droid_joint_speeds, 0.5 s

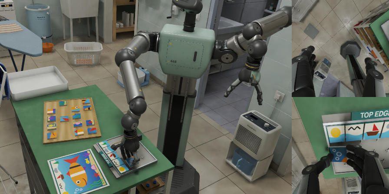R joints 96 9 -129 53 -63 33 -87, 654 -159 60, -10 5 -99, -71 -70 4, 33, tips 0 -27 145, 23 24 146, 0 24 146, -23 24 146. L joints -19 140 36 113 -74 44 -126, 454 306 381, 0 0 -100, 0 -100 0, 126, tips 0 76 145, 23 -74 147, 0 -74 147, -23 -74 147. Torso joints 815. Base. Camera 1637 46 1003, -85 -14 -51, -20 98 7

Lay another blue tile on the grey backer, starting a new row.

[-0.05, -0.02, -0.02, -0.05, 0.03, 0.00, -0.01, 0.86, 0.000, 0.000, 0.000, 0.000, 0.000, 0.000, 0.000, 0.000, 0.000, 0.000, 0.000, 0.000, 0.00, 0.00, 0.00, 0.00, 0.00, 0.00, 0.00, 0.00, 0.000, 0.000, 0.000, 0.000, 0.000, 0.000, 0.000, 0.000, 0.000, 0.000, 0.000, 0.000, 0.000, 0.000, 0.000, 0.000]
